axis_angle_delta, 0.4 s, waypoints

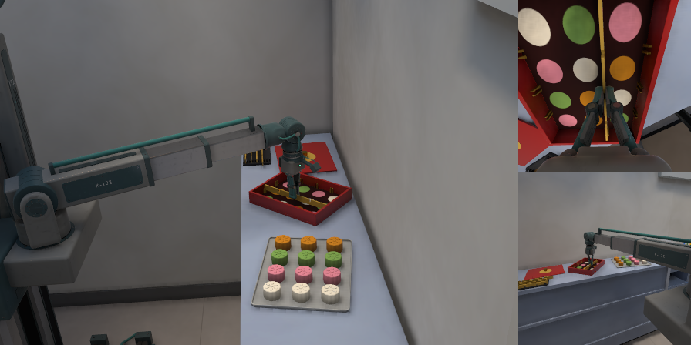R 782 264 44, 0 0 -100, -66 -75 0, 3. Base. Camera 671 -1398 938, 0 90 -44, 100 -3 -6

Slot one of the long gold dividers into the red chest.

position: 0.0 0.0 -1.3; gripper: 0.0
base: 0.0 0.0 0.0
